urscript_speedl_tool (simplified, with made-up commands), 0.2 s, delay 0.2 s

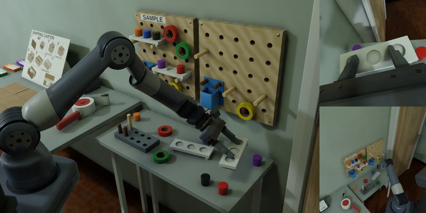R 205 695 918, 71 61 -35, -46 2 -89, 69. Camera 793, -4 48 87, 100 8 0

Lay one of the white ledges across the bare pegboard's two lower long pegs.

speedl(in_tool([0.125, 0.034, -0.086, 0.54, 0.03, -0.44]), a=5)
rq_move(118)
